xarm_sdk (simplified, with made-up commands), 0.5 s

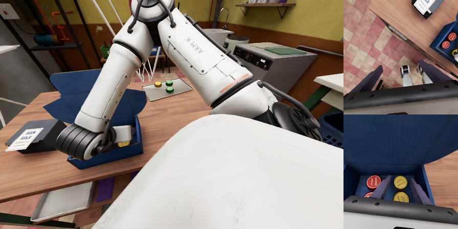R 451 -218 828, 44 -52 -73, -76 -65 0, 66. L 441 155 1000, 0 0 -100, 0 -100 0, 128. Base. Head -57 43. Camera 115 -70 1214, 40 -61 -68, -84 -54 0
right.set_servo_cartesian([451.1, -217.9, 828.3, -179.8, -43.0, -49.9])
right.set_gripper_position(436)
left.set_servo_cartesian([440.8, 154.6, 1000.5, 180.0, 0.0, 0.1])
left.set_gripper_position(850)
base.move(0.0, 0.0, 0.0)
head.move(-57.3, 43.1)

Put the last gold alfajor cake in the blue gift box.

right.set_servo_cartesian([441.0, -216.2, 899.0, -179.7, -42.4, -49.9])
left.set_servo_cartesian([440.8, 154.7, 1000.7, 180.0, 0.0, 0.1])
